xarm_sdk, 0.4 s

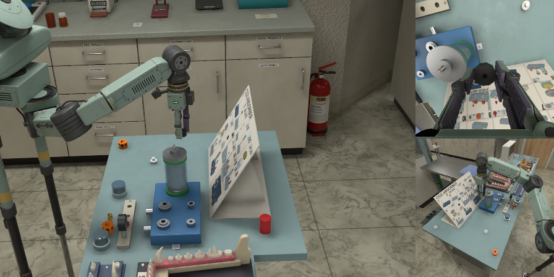R 744 -32 224, 0 0 -100, -5 100 0, 35. Base. Camera 1231 -1505 1090, -23 83 -50, 97 24 -3
arm.set_servo_cartesian([744.1, -32.4, 223.9, 179.8, 0.0, -177.1])
arm.set_gripper_position(249)
base.move(0.0, 0.0, 0.0)

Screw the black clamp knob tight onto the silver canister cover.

arm.set_servo_cartesian([744.1, -104.1, 249.7, 180.1, 0.0, -177.2])
arm.set_gripper_position(220)
base.move(0.0, -0.2, 0.0)
